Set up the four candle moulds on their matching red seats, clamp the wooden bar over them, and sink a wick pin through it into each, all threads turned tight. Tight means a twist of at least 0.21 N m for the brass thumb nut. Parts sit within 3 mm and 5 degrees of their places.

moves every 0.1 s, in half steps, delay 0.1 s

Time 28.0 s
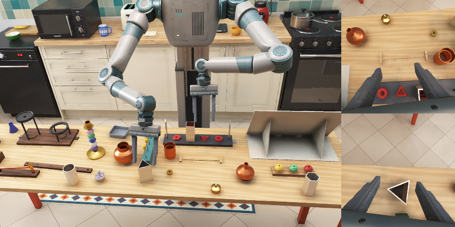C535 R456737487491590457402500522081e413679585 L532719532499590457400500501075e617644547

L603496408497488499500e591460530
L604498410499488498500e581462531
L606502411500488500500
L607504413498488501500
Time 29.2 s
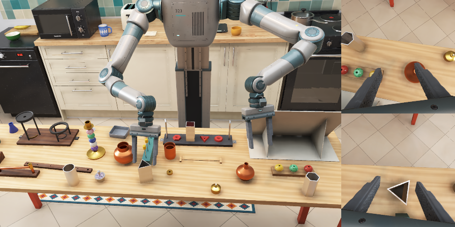C535 R456737486491590457402500522081e413680585 L589723485508590457402500480075e648635563

L613530430497488499500
L613532430497488499500
L614532432497488499500e494508496
L613536434499488498500e484510490
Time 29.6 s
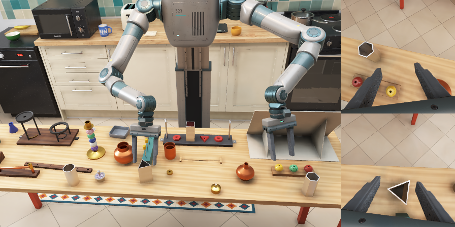C535 R456737487491590457402500522081e413680585 L607728474511590457404500473075e649637565

L609536436499488498500e475514483
L601536442499490498500
L582530453497492499500
L562522467497494499500
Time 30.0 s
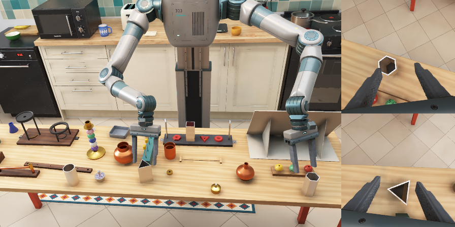C535 R456737486491590457403500522081e413679585 L629735461515590459406500466075e645641562

L534512482
hold
hold
hold
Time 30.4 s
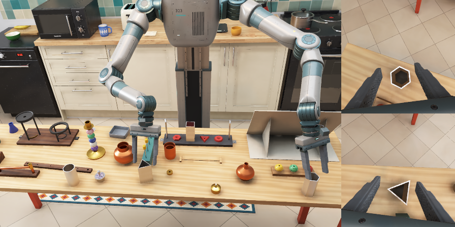C535 R456737486491590457402500522081e413679585 L635737458516589458407500464075e643642562

hold
hold
R496502502 L497500503
L495500503
hold
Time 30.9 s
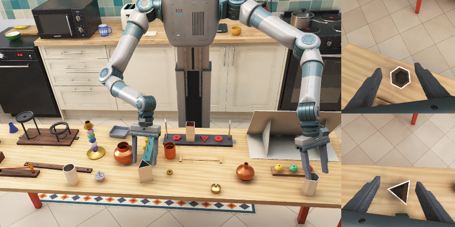C535 R456737486491590457403500522081e413679585 L635737458516589458407500464075e643642562

hold
L497498503
hold
hold
R497522503500504500500
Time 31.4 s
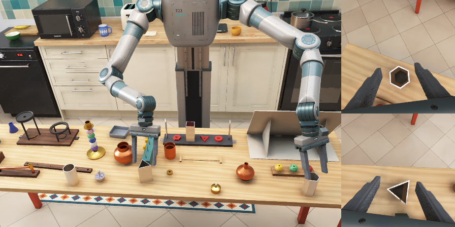C535 R456737486491590457403500522081e413679585 L635737458516589458407500464075e643642562

R495544504
R497564503500504500500
R497568503
R499560503
